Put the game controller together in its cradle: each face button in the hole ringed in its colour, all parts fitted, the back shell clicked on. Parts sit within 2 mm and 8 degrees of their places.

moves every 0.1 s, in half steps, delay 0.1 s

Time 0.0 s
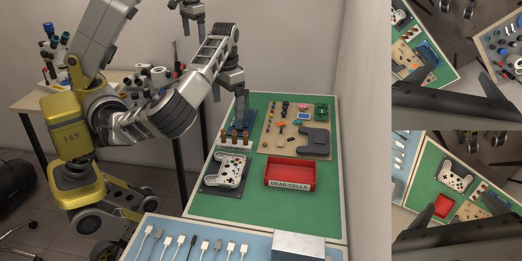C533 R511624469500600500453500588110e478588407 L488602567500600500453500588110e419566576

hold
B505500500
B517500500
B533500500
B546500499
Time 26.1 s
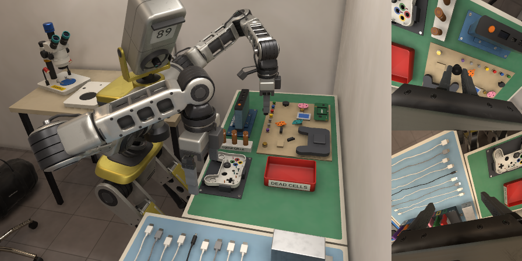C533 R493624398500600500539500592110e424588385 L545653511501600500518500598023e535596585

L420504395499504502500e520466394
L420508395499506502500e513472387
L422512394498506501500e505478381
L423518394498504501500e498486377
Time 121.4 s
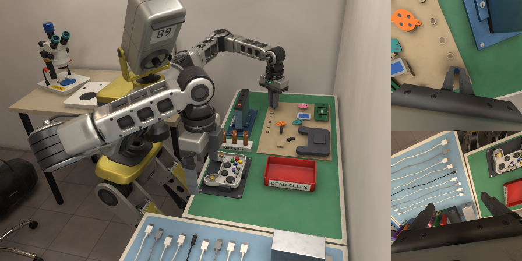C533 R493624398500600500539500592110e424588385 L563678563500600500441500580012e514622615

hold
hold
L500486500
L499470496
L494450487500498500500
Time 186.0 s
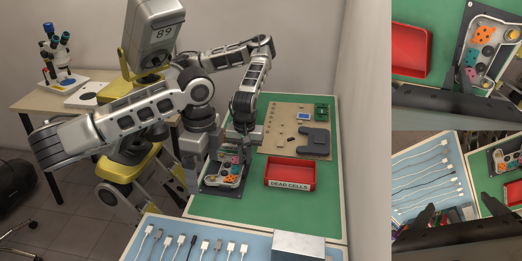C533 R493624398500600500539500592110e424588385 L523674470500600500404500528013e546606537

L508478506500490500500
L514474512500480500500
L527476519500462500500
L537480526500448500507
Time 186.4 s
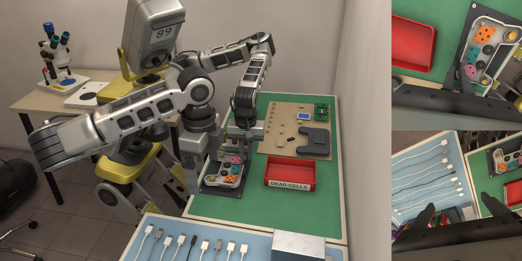C533 R493624398500600500539500592110e424588385 L525670472500600500402500521013e546604539

L547486536500434500500
L552490540500426500500e499486551
L555492542500424500500e496486549
L555492542500422500500
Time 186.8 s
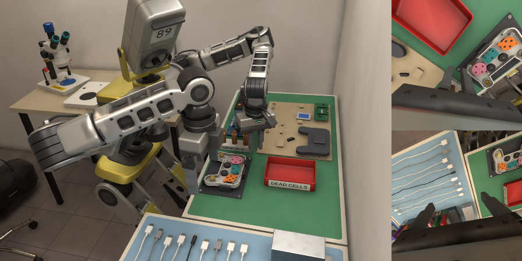C533 R493624398500600500539500592110e424588385 L534667479500600500403500475020e546601549

L555496542500422500500
L555498542502422499500
L554500540502424499500
L554502540500424500500
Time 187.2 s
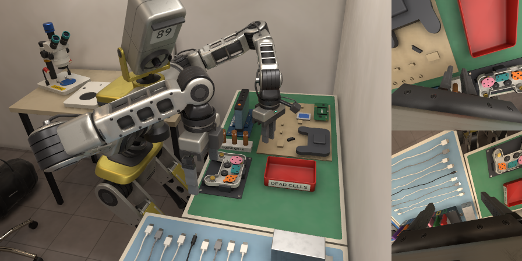C533 R493624398500600500539500592110e424588385 L546666487500600500432500427020e545600559

L555504542499422498500
L557506541501422498500e493496531
L555508542502422499500e493496525
L552510540500424500500e495502525
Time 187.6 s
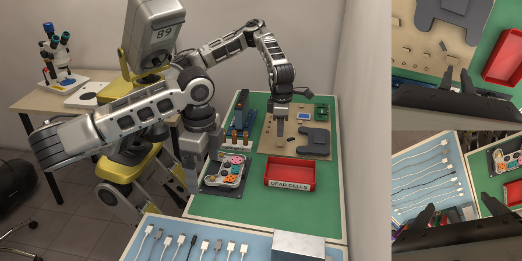C533 R493624398500600500539500592110e424588385 L559667497500600500490500401020e544600567

L546514534500434500500e498506520
L537516526500448500500
L527520519500464500500
L517520514500476500500
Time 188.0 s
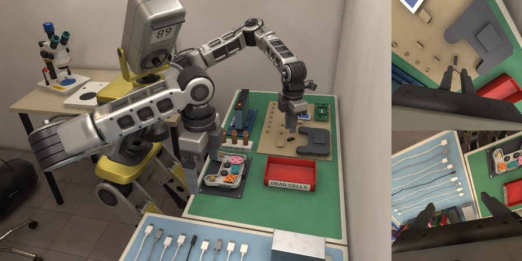C533 R493624398500600500539500592110e424588385 L567669503500600500531500405020e544602570

L508518506
L502512501
L500506500
hold
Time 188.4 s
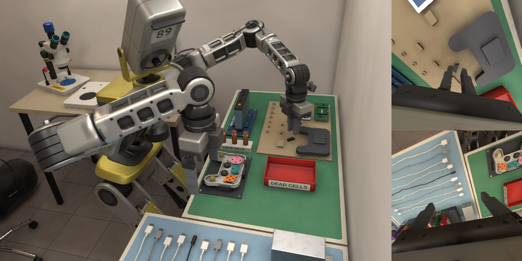C533 R493624398500600500539500592110e424588385 L570673505500600500541500409020e544603571

hold
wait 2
L498508501500502500500
L498516501500504500500
L498522501
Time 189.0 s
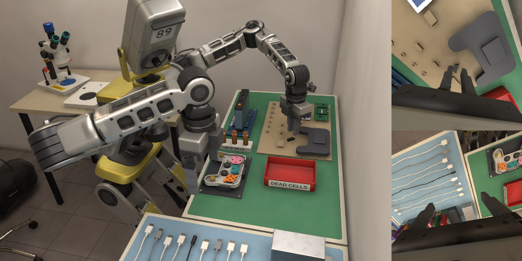C533 R493624398500600500539500592110e424588385 L569674505500600500540500409020e544604571

L498522501500502500500
L500518500
L500514500
L500510500
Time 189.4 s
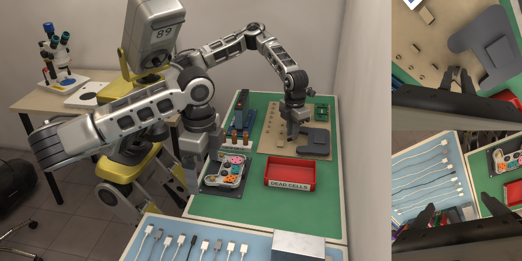C533 R493624398500600500539500592110e424588385 L569678505500600500539500408020e545605571

hold
hold
L500500500500500500490
hold
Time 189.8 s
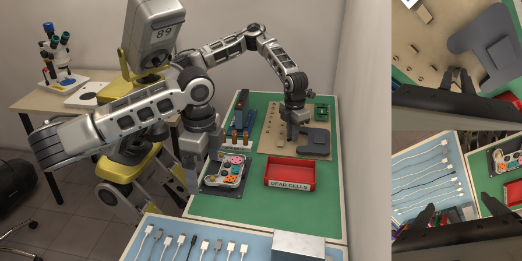C533 R493624398500600500539500592110e424588385 L569679505500600500539500408020e545606571

hold
hold
L500500500500500500497
hold
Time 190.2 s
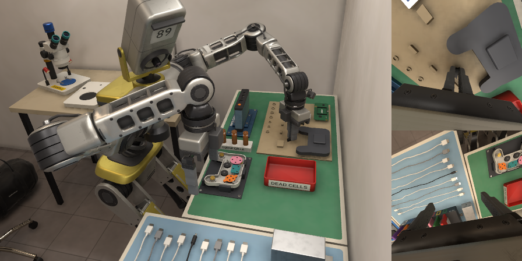C533 R493624398500600500539500592110e424588385 L569679505500600500539500408009e545606571

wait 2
L500488500
L500472500500502500500
L496452495500506500500
L488440487500516500500
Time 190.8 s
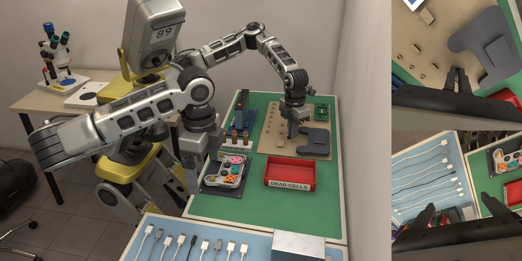C533 R493624398500600500539500592110e424588385 L569676505500600500538500407009e544605571

L469446466500540500500
L450460446500562500500e501476462
L441476437500574500500
L438484435500576500500
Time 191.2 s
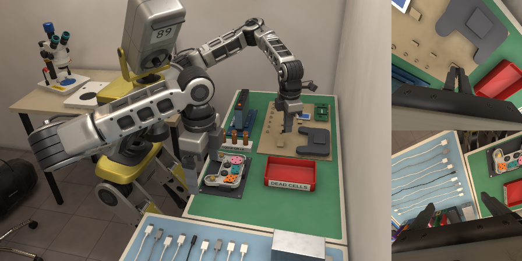C533 R493624398500600500539500592110e424588385 L561665497500600500505500400009e544600567

L438488435500576500500
L438492435500576500500
L440494435500576500500
L441496437500576500500
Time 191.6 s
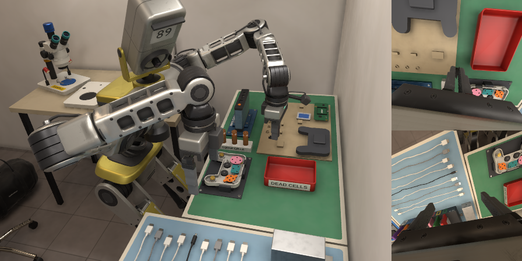C533 R493624398500600500539500592110e424588385 L548663483500600501451501413009e545599556

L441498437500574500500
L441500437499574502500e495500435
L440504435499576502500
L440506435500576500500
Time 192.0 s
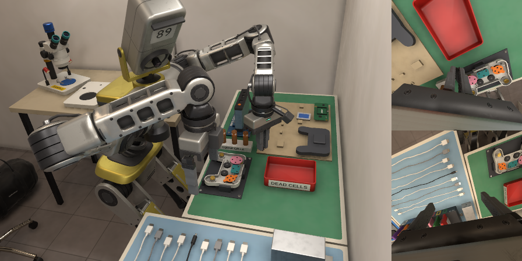C533 R493624398500600500539500592110e424588385 L535663470500600500412500452009e545599542

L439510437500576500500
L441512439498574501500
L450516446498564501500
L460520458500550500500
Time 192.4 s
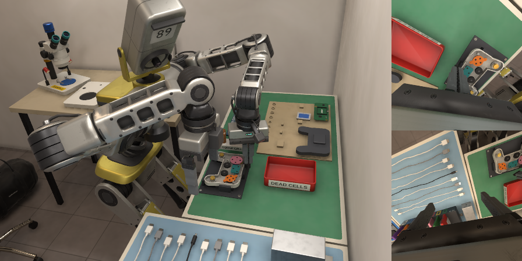C533 R493624398500600500539500592110e424588385 L523665456500600500400500505004e542602527

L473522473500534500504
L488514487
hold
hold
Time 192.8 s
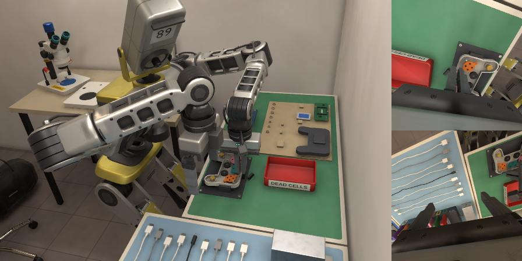C533 R493624398500600500539500592110e424588385 L518668451500600501403500525005e539605519

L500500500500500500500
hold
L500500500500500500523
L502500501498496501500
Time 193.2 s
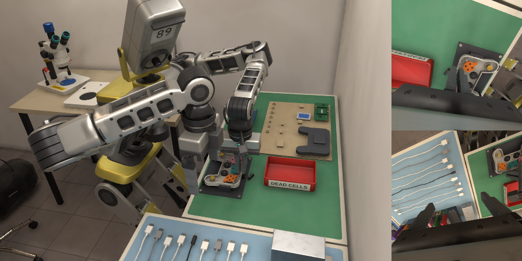C533 R493624398500600500539500592110e424588385 L518668451500600501403500525007e540605519

L502500501494490502500
L507498502490482501500
L512498505486474502500
L517498507480462502500
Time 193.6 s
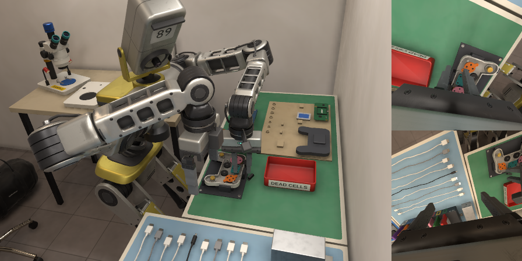C533 R493624398500600500539500592110e424588385 L519668452499600494401500513028e541605524

L522498510473450500500
L526494511467442495500
L529494512467440494500
L526498511470446492500
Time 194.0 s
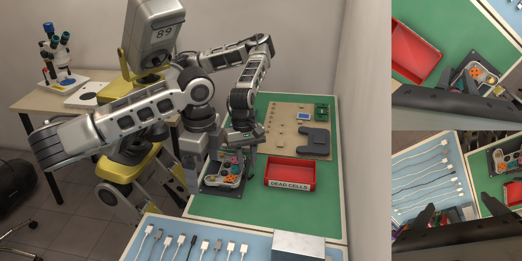C533 R493624398500600500539500592110e424588385 L524667454507597475402501479028e544604533

L522500510477456492500
L517502507484468495500
L512506505491478497500
L505508503495490497500
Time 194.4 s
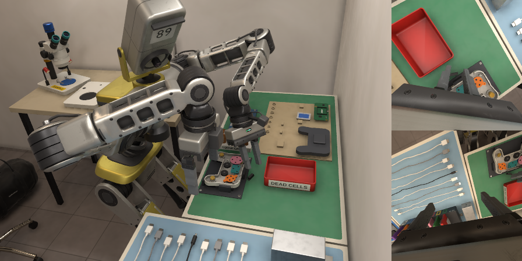C533 R493624398500600500539500592110e424588385 L528667456520591464413500451028e545602540

L502510501
hold
L500502500
hold
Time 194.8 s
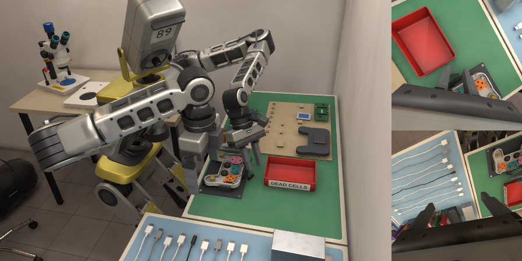C533 R493624398500600500539500592110e424588385 L529669456522591463414500449028e545602540

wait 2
L499502502506488505500
L497506505511476509500
L497508505513472509500
L498508507511470509500
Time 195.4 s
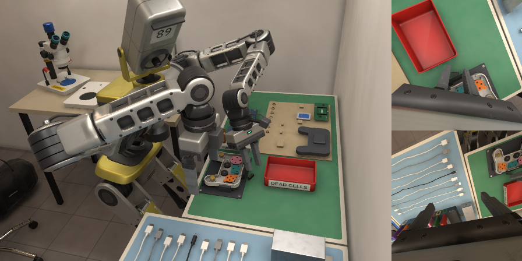C533 R493624398500600500539500592110e424588385 L528670456521593470420499440028e545602538

L498506507512470511500
L498508507512474511500
L497514503508484506500e495498485
L499520502
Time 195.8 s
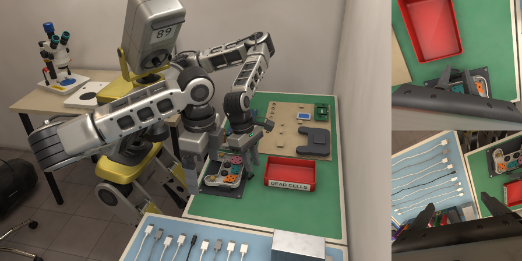C533 R493624398500600500539500592110e424588385 L528672458519597483434500425028e544602532

L500526500
L500530500
L500530500
L500524500
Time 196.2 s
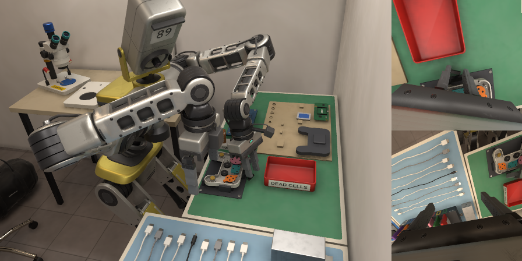C533 R493624398500600500539500592110e424588385 L528677458519597483434500425028e544604531

L500518500
L500514500
L502508499
hold
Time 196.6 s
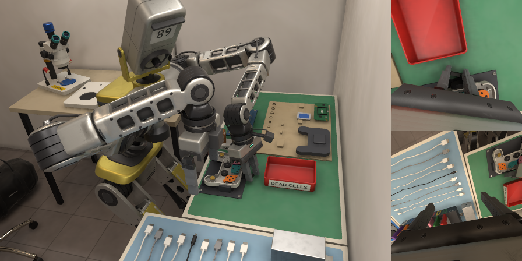C533 R493624398500600500539500592110e424588385 L528681458519597483434500425028e544606531

L500500500
L500500500500500500496
hold
hold
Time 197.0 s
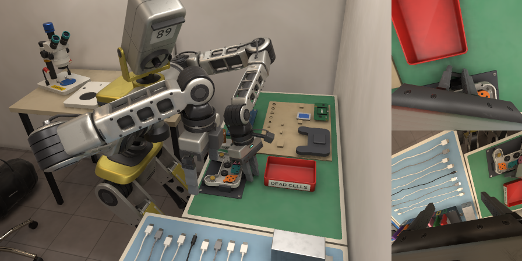C533 R493624398500600500539500592110e424588385 L528681458520597483434500425024e544607531

hold
L500500500500500500495
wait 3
L500494500
L500488500
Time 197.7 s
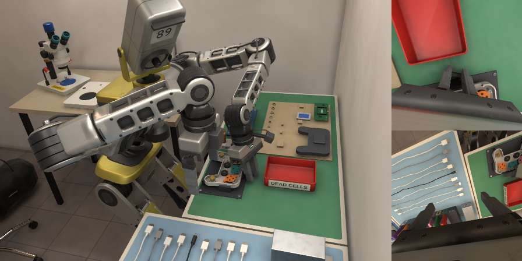C533 R493624398500600500539500592110e424588385 L528681458520597483434500425023e544607531

L500474500
L501460502500502500500
L506446513500510500500
L512442526500522500500
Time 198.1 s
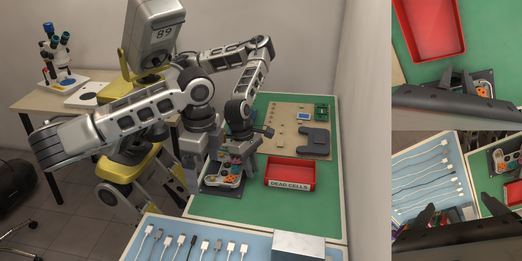C533 R493624398500600500539500592110e424588385 L528674458519597483433500426023e544603534

L524456549500542500500
L532474570500560500500
L535488579500568500500
L535498581500570500500
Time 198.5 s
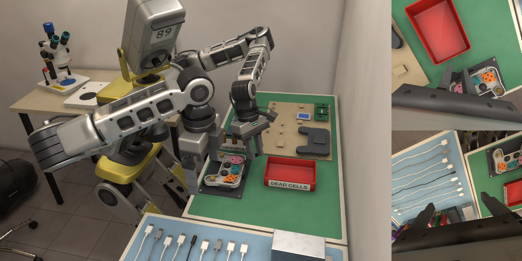C533 R493624398500600500539500592110e424588385 L533666468514597478415500447023e546602548

L535508581502572499500e494528604
L535516579502570499500
L529524566500560500500
L522534552501546502500
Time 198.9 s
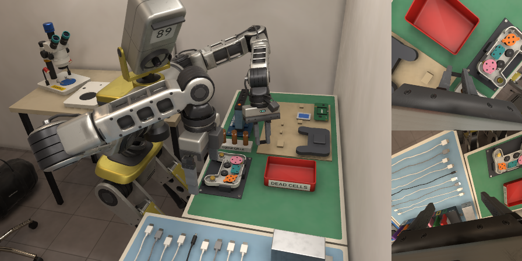C533 R493624398500600500539500592110e424588385 L540667485502597474400500495023e545608571

L514536531502528499500
L507532517502514499500
L502522506
L502514501
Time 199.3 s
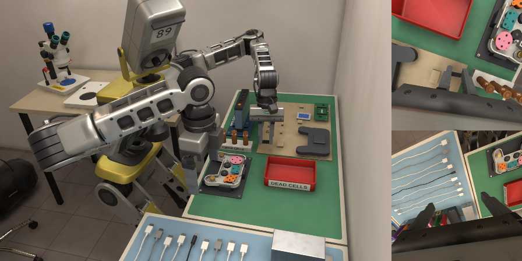C533 R493624398500600500539500592110e424588385 L543674493495597475402500518023e544614578

hold
hold
hold
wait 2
L499506498
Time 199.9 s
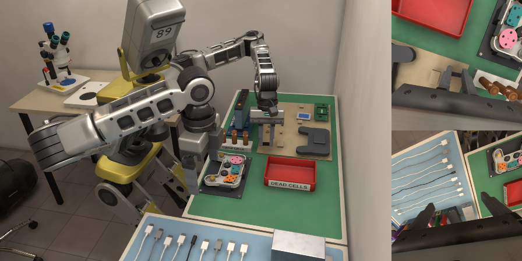C533 R493624398500600500539500592110e424588385 L544676493495597475402500519023e544615578

L498512499
L498514499
L500512500
L500508500
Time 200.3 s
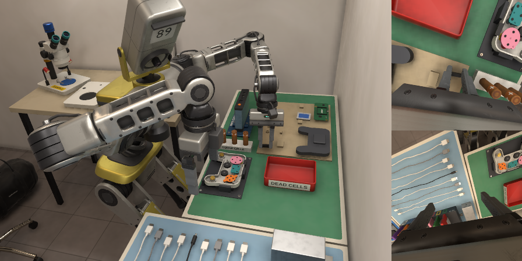C533 R493624398500600500539500592110e424588385 L543678493495597475402500519023e544616578

L500506500
hold
hold
hold
L500500500500500500510
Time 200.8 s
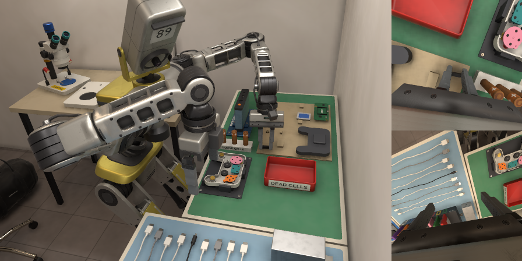C533 R493624398500600500539500592110e424588385 L543679493495597475402500519023e545617578

hold
hold
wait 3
L500492500
L500480500
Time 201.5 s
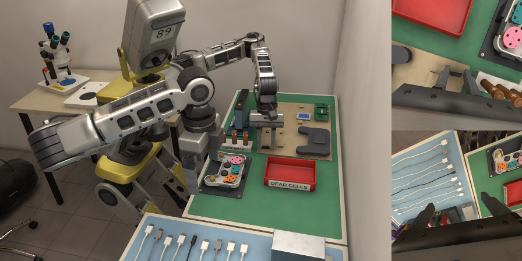C533 R493624398500600500539500592110e424588385 L543679493495597475402500519033e545617578

L500466500494500500500
L501456502486500502500
L501460504466500506495
L502478506443502511500
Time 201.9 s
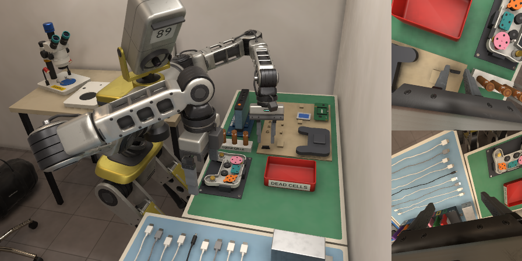C533 R493624398500600500539500592110e424588385 L543672493494594468402500519033e543615581

L501492510433502514500
L503496510439500512500
L504502507456498507500
L503514503474500504500
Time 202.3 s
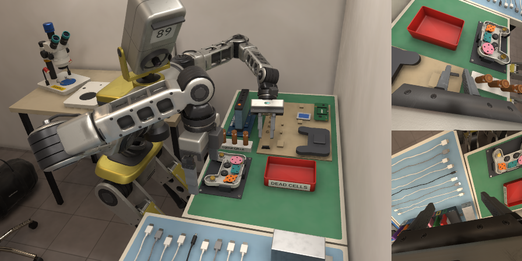C533 R493624398500600500539500592110e424588385 L544670495486571431402500519028e532625600

L501518502488500502500
L500516500496500501500
L500510500
hold
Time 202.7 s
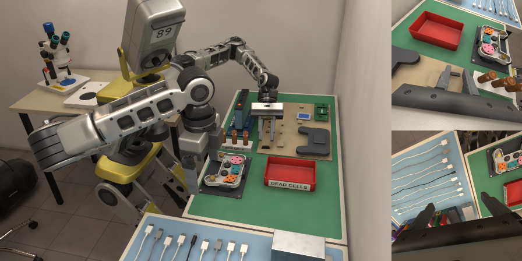C533 R493624398500600500539500592110e424588385 L544673495485564425402500519028e528628604

hold
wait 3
L498488501
L498478501502500499500e501484502
L500482500516500497500
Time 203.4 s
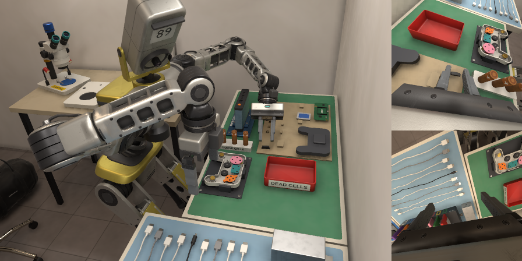C533 R493624398500600500539500592110e424588385 L544672495485565425402500519028e529628604

L499494498536500493506
L499502496553500490500
L499506498564500489500
L502506499569498487500
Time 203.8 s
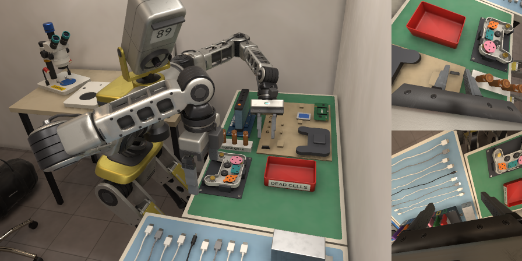C533 R493624398500600500539500592110e424588385 L544670495488581442402500519034e534622597

L502504501567498488500e549442389
L501502502559498488500
L501504504547500490500
L501512502530500495500
